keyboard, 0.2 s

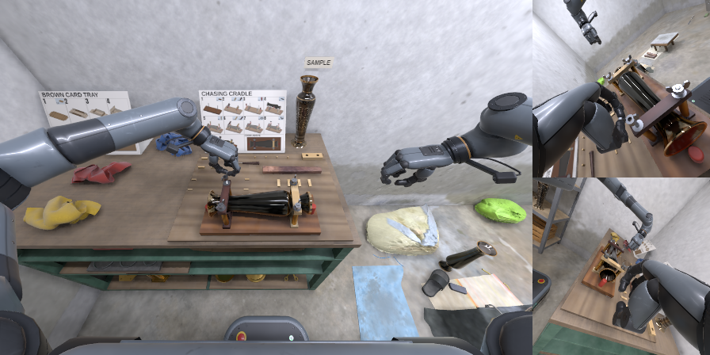R 352 380 332, -24 97 5, -96 -24 17, 8, tips 17 29 107, 25 63 109, 6 44 75, -13 40 66. L -125 431 418, 6 100 -5, -99 7 9, 0, tips 17 -37 107, 24 -52 108, 6 -45 64, -14 -43 56. Base. Head 0 47. Camera 601, 0 73 68, 100 0 0

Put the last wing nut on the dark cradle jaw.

R> x1 L> f4
